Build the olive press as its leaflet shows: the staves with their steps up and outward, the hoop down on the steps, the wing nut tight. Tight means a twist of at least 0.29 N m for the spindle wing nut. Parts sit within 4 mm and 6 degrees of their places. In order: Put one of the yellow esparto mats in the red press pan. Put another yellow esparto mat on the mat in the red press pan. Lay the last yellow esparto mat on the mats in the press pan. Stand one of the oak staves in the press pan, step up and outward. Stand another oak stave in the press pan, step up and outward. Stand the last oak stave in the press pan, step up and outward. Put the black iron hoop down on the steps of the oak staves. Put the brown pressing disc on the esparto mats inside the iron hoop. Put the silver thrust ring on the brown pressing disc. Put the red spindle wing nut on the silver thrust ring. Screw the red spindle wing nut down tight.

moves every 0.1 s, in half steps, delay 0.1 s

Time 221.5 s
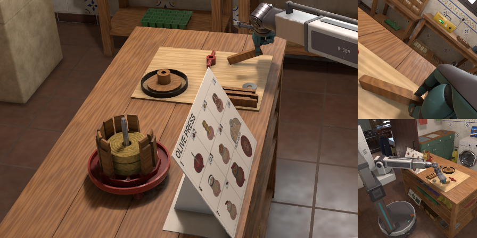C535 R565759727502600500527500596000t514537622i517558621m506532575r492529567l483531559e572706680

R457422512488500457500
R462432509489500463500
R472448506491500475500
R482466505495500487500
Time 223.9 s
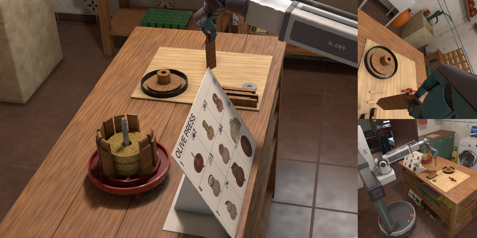C535 R516715665526594523433500575000t516537622i517557621m507532570r492529564l483530557e546672623

R436476398496444502500
R436476398496444502500
R436478398496444502500
R436478398496444502500
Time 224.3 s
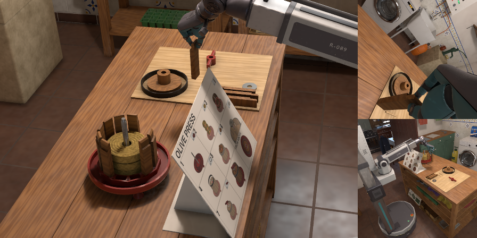C535 R503710644515594531409501542000t516537622i517557621m507532570r492529564l483530557e544668611

R435476401498446501500
R435476401498444501500
R437478400496444500500
R437476400496444500500
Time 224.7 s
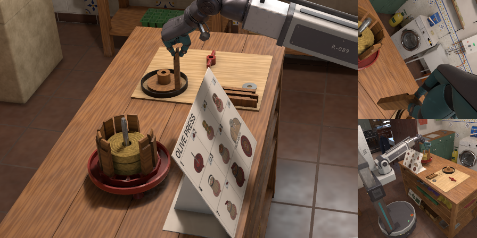C535 R489705622502594534400501503000t516537622i517557621m507532570r492529564l483530557e538663601

R435476401496444502500
R435476401496444502500
R435478401496444500500
R434478404497444499500
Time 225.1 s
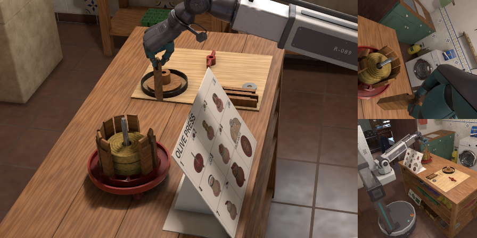C535 R476700600489594531407501463000t516537622i517557621m507532570r492529564l483530557e528658594

R434476404498444501500
R436476403496444502500
R433478402496444500500
R434486404497444499500
